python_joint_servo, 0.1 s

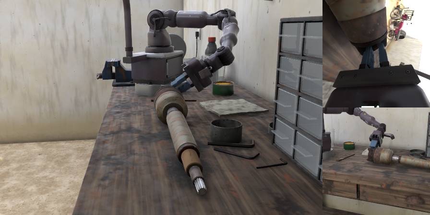R joints -3 90 -68 86 24 63 5, 230 -349 975, -75 -39 -53, -43 -32 84, 16. Camera 626 -1290 1169, -42 87 -25, 90 43 -2
arm.servo_j([-0.058, 1.571, -1.181, 1.495, 0.422, 1.095, 0.088])
arm.gripper.move(0.016)

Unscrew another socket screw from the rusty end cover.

arm.servo_j([0.023, 1.376, -1.101, 1.581, 0.517, 0.996, -0.050])
arm.gripper.move(0.024)
